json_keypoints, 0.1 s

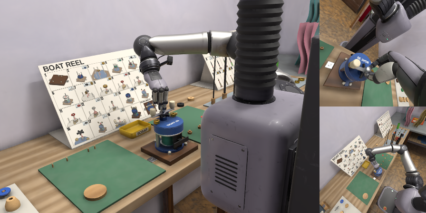R 409 -125 134, 0 0 -100, -91 41 0, 4, tips 13 27 104, 13 50 106, 6 38 53, -8 36 47. Base. Camera -158 409 429, 69 -64 -35, -69 -72 -5
{"arm": {"points": [408.6, -125.7, 254.3, 419.7, -130.1, 134.3, 397.7, -120.3, 134.3], "thumb": [13.1, 27.5, 103.9], "index": [13.4, 50.2, 105.6], "middle": [5.9, 38.1, 52.5], "ring": [-8.4, 36.1, 47.1]}, "base": [0.0, 0.0, 0.000]}

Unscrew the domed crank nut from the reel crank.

{"arm": {"points": [407.9, -126.2, 254.7, 417.5, -124.2, 134.7, 397.7, -127.1, 134.7], "thumb": [12.9, 31.0, 102.8], "index": [14.2, 44.4, 103.5], "middle": [5.9, 37.1, 54.5], "ring": [-8.4, 35.6, 48.6]}, "base": [0.0, -0.1, 0.000]}
